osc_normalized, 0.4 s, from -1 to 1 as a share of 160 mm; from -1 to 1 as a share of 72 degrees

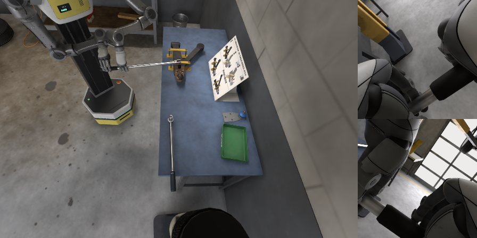R 363 0 95, 35 -18 -92, 73 -56 39, 19, tips 15 30 134, 25 64 135, 7 66 135, -11 67 131. L 415 88 88, -18 21 -96, -79 56 27, 5, tips 17 -40 134, 25 -61 135, 6 -61 135, -11 -62 131. Base. Camera 1351 -324 1025, -32 39 -87, 69 72 7

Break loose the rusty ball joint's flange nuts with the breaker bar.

[0.000, 0.000, 0.000, 0.000, 0.000, 0.000, 0.92, 0.000, 0.000, 0.000, 0.000, 0.000, 0.000, 0.000, 0.000, 0.000, 0.000, 0.000, 0.000, -0.002, -0.004, 0.000, -0.001, 0.008, -0.007, 1.00, 0.004, -0.025, 0.000, 0.000, 0.034, 0.003, 0.000, 0.033, 0.003, 0.000, 0.029, 0.001, 0.000, 0.000, 0.000]
